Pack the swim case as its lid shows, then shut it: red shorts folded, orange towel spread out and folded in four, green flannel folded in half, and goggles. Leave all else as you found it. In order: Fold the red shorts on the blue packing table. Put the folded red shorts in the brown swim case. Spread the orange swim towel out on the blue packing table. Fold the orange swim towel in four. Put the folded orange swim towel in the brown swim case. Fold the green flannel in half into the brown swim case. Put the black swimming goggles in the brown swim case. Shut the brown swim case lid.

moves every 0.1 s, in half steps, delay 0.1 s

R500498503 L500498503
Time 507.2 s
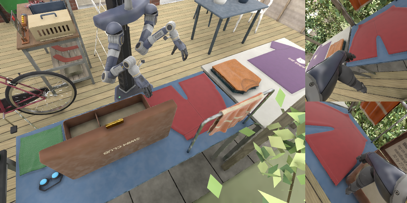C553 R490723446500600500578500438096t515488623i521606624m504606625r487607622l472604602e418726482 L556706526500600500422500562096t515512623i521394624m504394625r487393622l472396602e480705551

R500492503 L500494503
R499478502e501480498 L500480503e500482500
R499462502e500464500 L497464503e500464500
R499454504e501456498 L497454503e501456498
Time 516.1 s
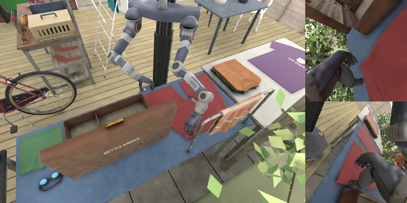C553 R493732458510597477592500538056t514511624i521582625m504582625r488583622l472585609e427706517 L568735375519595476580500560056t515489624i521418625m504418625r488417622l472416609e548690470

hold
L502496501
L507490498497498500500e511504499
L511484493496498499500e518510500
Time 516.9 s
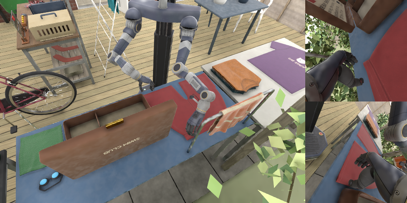C553 R493732458510597477592500538056t514511624i521582625m504582625r488583622l472585609e427706517 L571731372520594472579502562056t515489624i521418625m504418625r488417622l472416609e555694470

L504490495497500500500e539516503
L500496497e540518504
L496502502500502500500e539518506
L492510507502504501500e539516506
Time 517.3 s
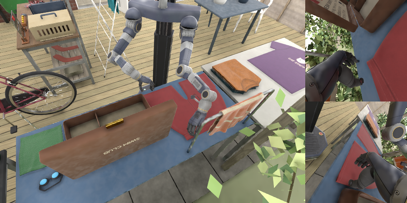C553 R493732458510597477592500538056t514511624i521582625m504582625r488583622l472585609e427706517 L571730371520593470579502561056t515489624i521418625m504418625r488417622l472416609e563698471

L491514511503504503500e538514507
L490520515506504502500e535512508
L489522517507504503500e531510507
L489524517507502503500e526508506
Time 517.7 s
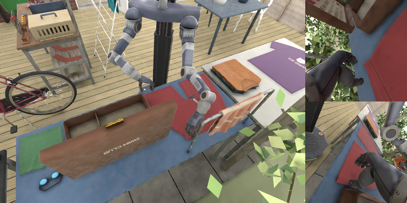C553 R493732458510597477592500538056t514511624i521582625m504582625r488583622l472585609e427706517 L569734373518595473581501559056t515489624i521418625m504418625r488417622l472416609e571702473

L493522515506502502500e522504505
L496516512504502501500e516502503
L495508509e509500502
L498502506502500501500
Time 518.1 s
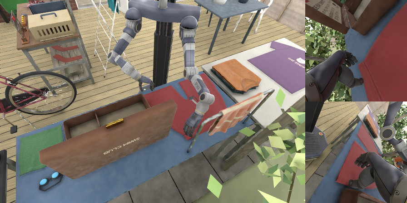C553 R493732458510597477592500538056t514511624i521582625m504582625r488583622l472585609e427706517 L567739376516596477582500558056t515489624i521418625m504418625r488417622l472416609e574703475

hold
hold
hold
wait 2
L499496504
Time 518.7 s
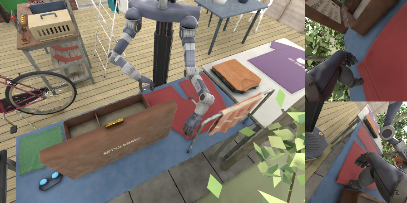C553 R493732458510597477592500538056t514511624i521582625m504582625r488583622l472585609e427706517 L567739376516596478582500558056t515489624i521418625m504418625r488417622l472416609e575703475

L499494504
L499496504
hold
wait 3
L497496500497500500500
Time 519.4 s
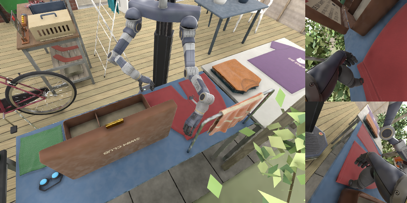C553 R493732458510597477592500538056t514511624i521582625m504582625r488583622l472585609e427706517 L567738376516596478582500558056t515489624i521418625m504418625r488417622l472416609e575703475

L495490496e510496498
L494486495496502499500e519492495
L493484492496502499500e524488496
L492486494494502501500e527488496
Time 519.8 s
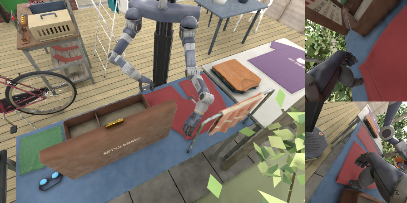C553 R493732458510597477592500538056t514511624i521582625m504582625r488583622l472585609e427706517 L566736374516595475582501557056t515489624i521418625m504418625r488417622l472416609e578702474

L491488495e531486497
L494492498497502500500e534482496
L497498500e532482498
L499504502e534482499
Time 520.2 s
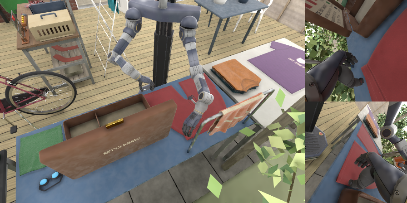C553 R493732458510597477592500538056t514511624i521582625m504582625r488583622l472585609e427706517 L565735373516595473583502556056t515489624i521418625m504418625r488417622l472416609e585699475

L501510506502500501500e534482499
L505516509e531484500
L508516512504498501500e526484500
L510516510e521484499
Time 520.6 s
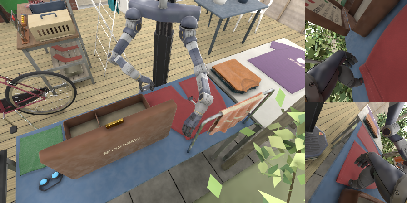C553 R493732458510597477592500538056t514511624i521582625m504582625r488583622l472585609e427706517 L566738374516596475582501557056t515489624i521418625m504418625r488417622l472416609e593696475

L510514510503498500500e516488500
L508512509503498500500e510492500
L502506507502498501500e505494497
hold
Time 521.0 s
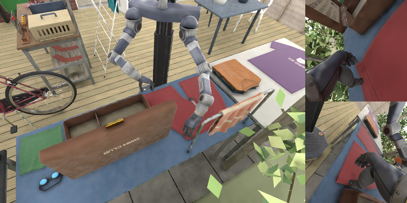C553 R493732458510597477592500538056t514511624i521582625m504582625r488583622l472585609e427706517 L567742376516596477582500558056t515489624i521418625m504418625r488417622l472416609e596695476

L500496503500500500500
hold
hold
R499514502 L497502503
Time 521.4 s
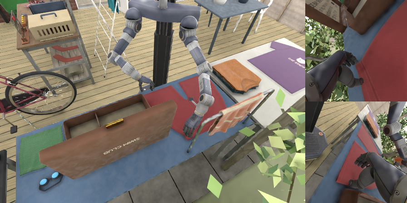C553 R493732458510597477592500538056t514511624i521582625m504582625r488583622l472585609e427706517 L568741376516596478582500558056t515489624i521418625m504418625r488417622l472416609e597694476

R499530502501498498500 L499504504499500502500
R499534502504498498500 L500506503499500504500
R500530500 L500506503
R500528500501498498500e502502501 L497506503500500503500
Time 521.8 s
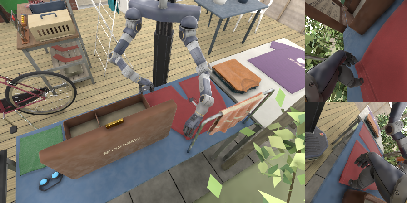C553 R493739457511597479592498539056t514511624i521582625m504582625r488583622l472585609e428709519 L568743376514596477582502558056t515489624i521418625m504418625r488417622l472416609e596695476

R499526502503498497500 L497506503
R497522503 L499506504499500502500
R499520502 L500506503
R500516500 L500506503
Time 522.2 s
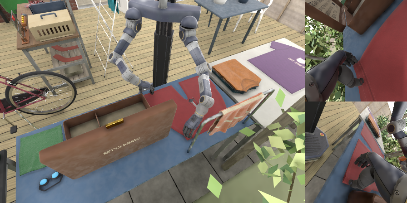C553 R493744457512597480592497540056t514511624i521582625m504582625r488583622l472585609e429710519 L568745376513596477581503558056t515489624i521418625m504418625r488417622l472416609e596696477

R502512501 L499506502
R500508503 L499504502
hold
hold
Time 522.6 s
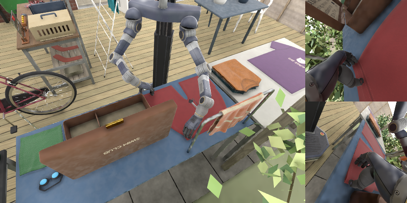C553 R493746457512597480592497540056t514511624i521582625m504582625r488583622l472585609e429710520 L567746376513596477581503558056t515489624i521418625m504418625r488417622l472416609e595697477

hold
R499498502
hold
R499500502 L500500503
R499504502 L500502503
R500504503 L499502502
R502504501 L499502502
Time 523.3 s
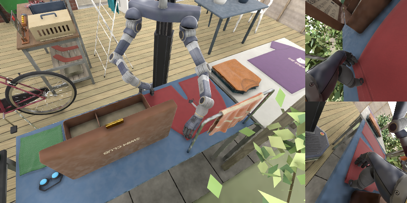C553 R493747457512597480592497540056t514511624i521582625m504582625r488583622l472585609e429711520 L568747376513596477581503558056t515489624i521418625m504418625r488417622l472416609e595697476

R500504500 L499504502
L500504503
R500502503 L500504503
R500502503 L502504501
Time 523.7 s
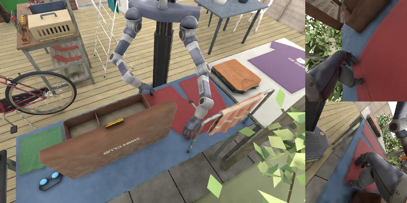C553 R493748457512597480592497540056t514511624i521582625m504582625r488583622l472585609e430711520 L568748375513596477581503558056t515488624i521418625m504418625r488417622l472416609e595697476

R500502500
R500504500
hold
hold
Rt501505500i500496500m500496500r500496500l500495500 Lt500495500i500504500m500504500r500504500l500506500
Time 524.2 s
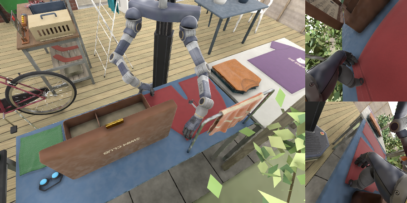C553 R493748457512597480592497540056t514511624i521582625m504582625r488583622l472585609e430711520 L568748375513596477581503558056t515489624i521418625m504418625r488417622l472416609e594697476

R502504501t501506500i500495500r500495500l500494500 L502504504t500494500i500505500r500505500
R504504501i500495500m500496500r500495500l500494500 L505504504i500505500m500504500r500505500l500506500
R506504505t501505500i500495500m500496500r500495500l500494500 L506504505i500505500m500504500r500505500l500506500
R506504505i500495500m500496500r500495500l500494500 L506504505t500495500i500505500m500504500r500505500l500506500
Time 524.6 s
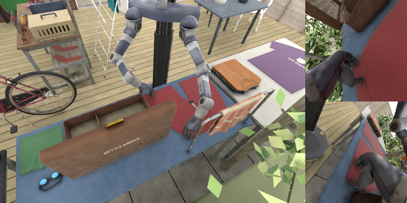C553 R494748457512597479592497540048t514514624i521577625m504577625r488577622l472578609e430711520 L568748376513596477581503558048t515485624i521422625m504423625r488423622l472423609e595697476

R505504504t501505500i500495500m500496500r500495500l500494500 L505504507m500504500r500505500l500506500
R506504505i500495500m500496500r500495500l500494500 L505506507t500495500i500505500m500504500r500505500l500506500
R506504505t501505500i500495500m500496500r500495500l500494500 L508506506t500495500m500504500r500505500l500505500
R506504505t501505500i500495500m500496500r500495500l500495500 L508506506t500495500i500505500m500504501r500505500l500505500
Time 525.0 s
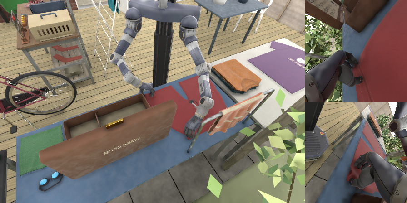C553 R495748458512597479592497540040t514517624i521572625m504572625r488571622l472570609e431711520 L569748376513596477581503558039t515481625i521426625m504428625r488430622l472431609e596697477

R507504503t501506500i500495500m500496500r500495500l500495500 L508506506t500495500i500505500m500504501r500505500l500505500
R506504502502500501500t501506500i500495500m500496500r500495500l500495500 L508508506t500495500i500505500m500505500r500505500l500505500
R505504504t501506500i500495500m500496500r500495500l500495500 L508508506t500495500i500505500m500506500r500505500l500505500
R505506504t501506500i500495500m500496501r500495500l500495500 L507508508t500495500i500506500m500506500r500505500l500505500
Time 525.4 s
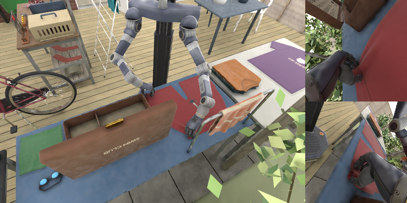C553 R496748458512597480592497540029t514522625i521567625m504567625r488564622l472564609e431711519 L570748377512596476581504558029t515476625i521430626m504433625r488436622l472437609e597698478

R505506504t501506500i500495500m500496501r500495500l500495500 L507508508t500495500i500506500m500505500r500505500l500505500
R505504504t501506500i500495500m500495500r500495500l500495500 L508508506t500494500i500506500m500506500r500505500l500505500
R505504504t501507500i501495500m500494500r500495500l501495500 L508508506t500494500i501507500m500506500r500505500l501505500
R505506504t501507500i501495500m500494500r500494500l501495500 L508508506t500494500i501507500m500506500r500505500l501505500
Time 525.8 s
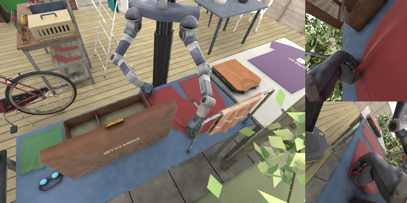C553 R498748458512597480592497540018t514528625i521562626m504561625r488558622l472557609e431712519 L571748378512596476581504558018t515471625i521435626m504440626r488442622l472443609e597699479

R506506505t501507500i500494500m500495500r500494500l500495500 L508508506t500493499i500508499m500506499r500505500l500505500
R505506507t501507500i500494500m500494500r500494500l500495500 L508508506t500493499i500508499m500506499r500506500l500505500
R503506505t500507500i500494500m500494500r500494500l500495500 L509508508t500493499i500508499m500506499r500506500l500505500
R503506505t500508499i500494499m500494499r500494500 Lt500494500m500505500r500506500
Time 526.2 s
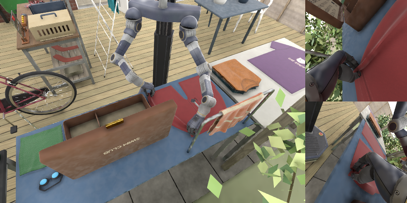C553 R499748459512597480592497539007t514533626i521556626m504555626r487551622l472551609e432712520 L572748378512596476581504558007t515466625i521442626m504446626r488449622l472450609e598699480

Rt501506499i500498499m500493499 L505508507t500494500i500502500m500506500
Rt501505498m500493499 Lt500498499i500501499m500506499
R500506503t501508498i500498499m500499499 Lt501488497i500507498m500505498
Rt503524492i499489496m500496496r500499499 Lt503471488i499517494m501509495
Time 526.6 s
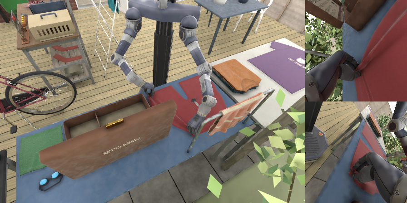C553 R499748459512597480592497539004t514533625i521555625m504550626r487548622l472549609e432712520 L573748379512596476581504558005t515466625i521443626m504448627r488453622l472451609e598699480

Rt505538483i499481492m501492494 Lt505457478i498524490m501512493
Rt507546474i498476488m501488493 Lt506455474i498525488m501514492
hold
R499506502
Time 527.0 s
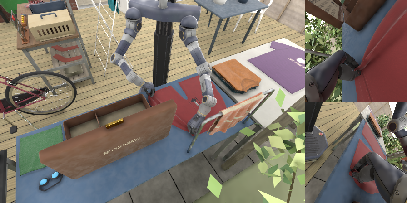C553 R499748459512597480592497540000t513538625i521554625m501553626r487548622l472549609e432712519 L573748379512596476581504558001t516462625i521446626m507447627r488453622l472451609e599699480

hold
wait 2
R499502504500498500500 L503504505503502500500
R499494504 L503498505503504500500
R501486506498496499500 L503492505501504498500
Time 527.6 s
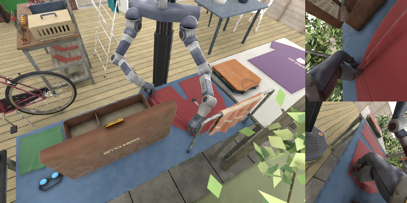C553 R500748459512597480592497540000t514538625i522554625m501553626r487548622l472549609e432712519 L573747379512597477582504557001t517462625i521446626m508447627r488453622l472451609e599699480

R504480508 L505486507500504500500
R505476509498496499500 L505482507500504500500
R507472508 L503480505500504500500
R509468508 L503480505
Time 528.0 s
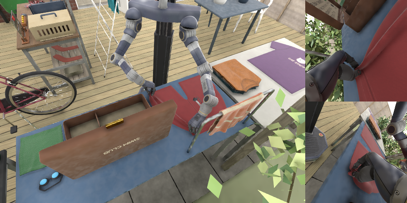C553 R501743460514597479590496543000t514538625i522554625m501553626r487548622l472549609e432711519 L574745380511597477584503554001t517462625i521446626m509447627r488453622l472451609e600698480

R514464509 L503482505
R518458512 L505482504
R520452514 L505480507
R524450515 L505478507
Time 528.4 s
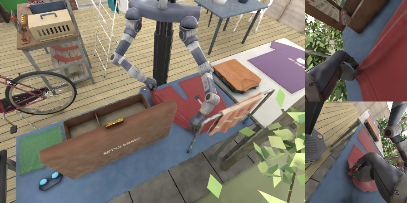C553 R504735462514597479590496543000t514538625i522554625m501553626r487548622l472549609e432709516 L575741380511597477584503554001t517462625i521446626m509447627r488453622l472451609e601697480

R527450517 L505480507
R527454517e501480480 L506482505
R527458517498500499500 L506484505
R526464516 L505484507
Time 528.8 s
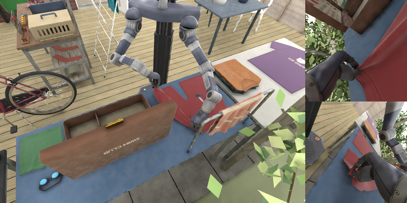C553 R510724465514597479590497543000t514538625i522554625m501553626r487548622l472549609e433705511 L577737381511597477584503554001t517462625i521446626m509447627r488453622l472451609e603696481

R527468517 L507486508
R529468518 L507486508
R529470518 L505486507
R530472520 L505488507
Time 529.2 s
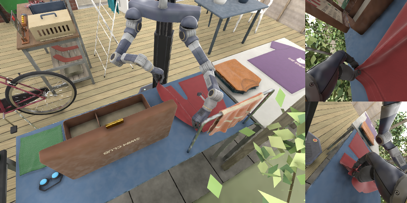C553 R517717468514597478590496543000t514538625i522554625m501553626r487548622l472549609e436702508 L578735382511597477584503554001t517462625i521446626m509447627r488453622l472451609e604696481

R532474521 L505490507
R534476522 L505490507
R535478521 L505490507
R535480521 L508490506
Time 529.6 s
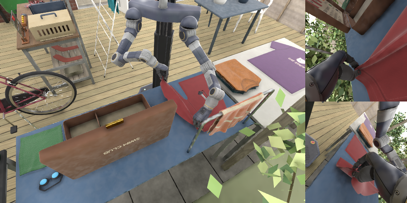C553 R525712472514597479590497543000t514538625i522554625m501553626r487548622l472549609e440700504 L579733383511597477584503554001t517462625i521446626m509447627r488453622l472451609e605696482

R533482519 L508492506
R520488514
R505496507
hold
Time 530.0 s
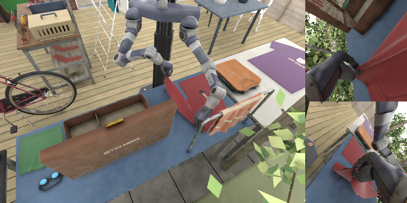C553 R531709475514597478590497543000t514538625i522554625m501553626r487548622l472549609e443698502 L581732384511597477584503554001t517462625i521446626m509447627r488453622l472451609e606696482

hold
hold
hold
R499498504
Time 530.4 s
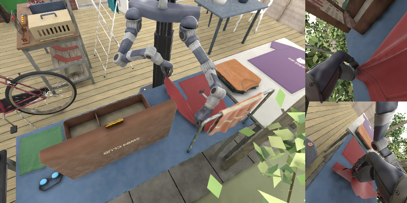C553 R531709475514597478590496543000t514538625i522554625m501553626r487548622l472549609e443698502 L581732384511597477584503554001t517462625i521446626m509447627r488453622l472451609e606696482

R498498506
hold
hold
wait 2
B498502500
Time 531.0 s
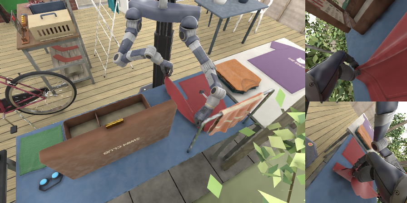C553 R530709476514597478590496543000t514538625i522554625m501553626r487548622l472549609e443698502 L581732384511597477584503554001t517462625i521446626m509447627r488453622l472451609e606696482

B492508500
B483518500
L505496507500500500500 B474529500
B467537501
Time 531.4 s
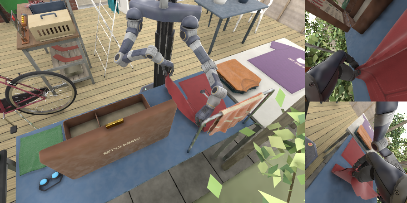C553 R536709479515597479590496543000t514538625i522554625m501553626r487548622l472549609e452698507 L586732387512597477584502554001t517462625i521446626m509447627r488453622l472451609e615696487

B462541501
B461542501
B463540500
B468535500
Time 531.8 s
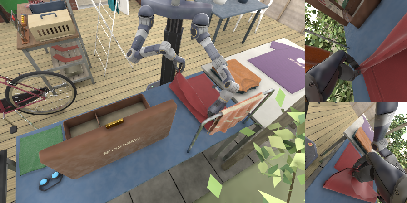C553 R560709491514597478590497543000t514538625i522554625m501553626r487548622l472549609e474698518 L610732399511597477584503554001t517462625i521446626m509447627r488453622l472451609e637696499

R493498499500500500500 B475527500
L494498501 B484518500
hold
R493500499
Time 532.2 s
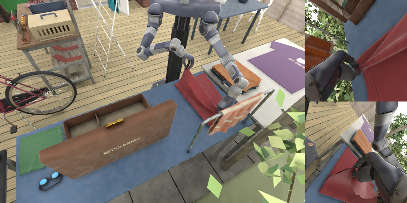C553 R573709498514597478590497543000t514538625i522554625m501553626r487548622l472549609e484698524 L623732406511597477584503554001t517462625i521446626m509447627r488453622l472451609e647696504

hold
hold
hold
hold
